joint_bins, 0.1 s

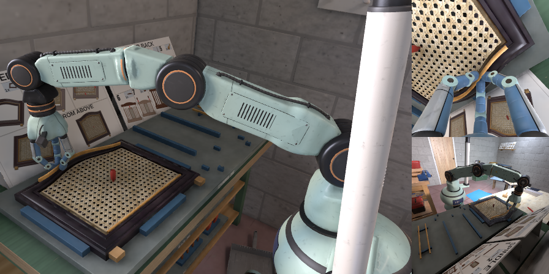R joints -21 58 33 -4 86 5, 603 231 79, -10 -5 -99, 96 27 -11, 5, tips 0 -12 147, 8 6 146, -8 5 145. Torso joints 206. Base. Camera -36 680 586, 38 -79 -48, -87 -48 10

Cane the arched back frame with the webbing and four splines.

128 130 126 128 128 128 0 128 128 128 128 128 128 128 128 128 128 128 128 128
